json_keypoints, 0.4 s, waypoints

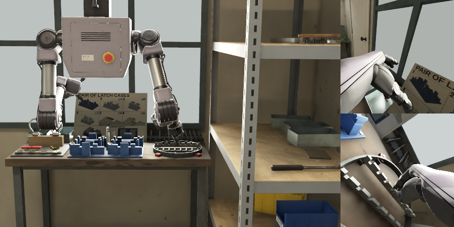R 271 -370 40, 5 -34 -94, 100 7 3, 0, tips 15 40 124, 21 55 125, 5 54 125, -12 43 55, -28 40 50. L 450 200 256, 75 -25 -61, -46 -86 -22, 96, tips 15 12 123, 26 -105 124, 5 -106 125, -16 -106 122, -40 -102 103. Base. Camera -1863 -237 589, 98 -4 -18, -4 -100 1
{"right": {"points": [264.5, -328.8, 152.8, 261.1, -370.4, 39.8, 281.0, -368.9, 40.4], "thumb": [15.0, 40.3, 123.6], "index": [21.1, 55.0, 125.2], "middle": [5.0, 54.0, 124.6], "ring": [-11.8, 42.9, 55.3], "little": [-27.8, 40.2, 50.4]}, "left": {"points": [359.9, 229.1, 329.6, 423.4, 149.8, 243.3, 476.8, 249.5, 268.9], "thumb": [15.0, 12.0, 123.1], "index": [25.9, -105.4, 124.4], "middle": [5.0, -106.2, 125.3], "ring": [-16.1, -106.4, 121.7], "little": [-39.7, -102.0, 103.2]}, "base": [0.0, 0.0, 0.000]}

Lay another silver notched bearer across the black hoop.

{"right": {"points": [265.1, -328.7, 140.0, 261.8, -370.2, 27.1, 281.7, -368.7, 27.7], "thumb": [21.9, 80.1, 98.8], "index": [19.1, 31.3, 112.4], "middle": [5.0, 33.3, 111.7], "ring": [-11.7, 42.8, 55.5], "little": [-27.5, 40.1, 50.7]}, "left": {"points": [360.0, 228.9, 329.5, 423.4, 149.5, 243.3, 476.9, 249.2, 268.8]}, "base": [0.0, 0.1, 0.000]}
